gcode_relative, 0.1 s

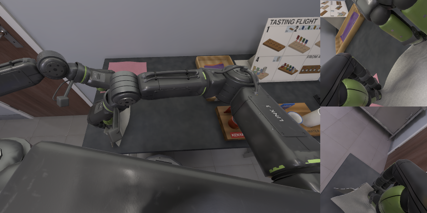R 211 222 118, 1 -1 -100, -21 98 -1, 0, tips 16 50 120, 16 61 125, 4 56 124, -13 54 122, -27 55 109. L 369 264 108, 29 6 -95, -22 98 0, 0, tips 13 -40 125, 19 -53 126, 3 -50 126, -13 -47 121, -27 -49 109. Base. Head 10 60. Camera 87 15 538, 49 8 -87, 17 -98 0

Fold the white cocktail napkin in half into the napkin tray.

T1 G91 G1 X0.3 Y0.5 Z4.5 A0.4 B0.1 C0.0 S0.0
T2 G91 G1 X1.1 Y0.0 Z4.7
